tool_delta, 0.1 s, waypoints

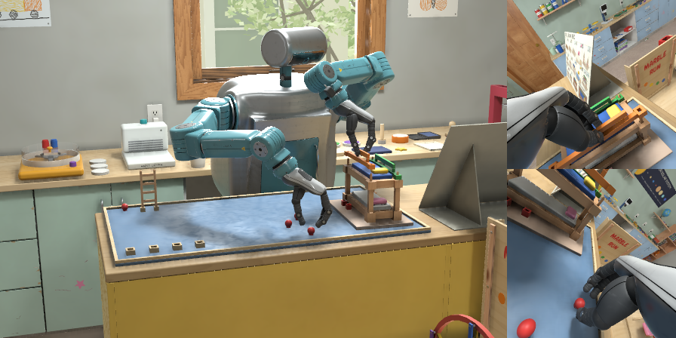R 134 545 1680, 0 100 0, 97 0 -23, 26, tips 14 26 124, 24 68 126, 6 68 125. L 279 402 1835, 0 97 -26, -98 -6 -19, 1, tips 15 -38 124, 24 -55 125, 6 -54 126. Base. Camera 591, 0 24 97, 100 1 0

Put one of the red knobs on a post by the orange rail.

R500500513500500499501t500500500i500500500m500500500 L499501504506498502499t501487496i499507497m500506497 B500500500
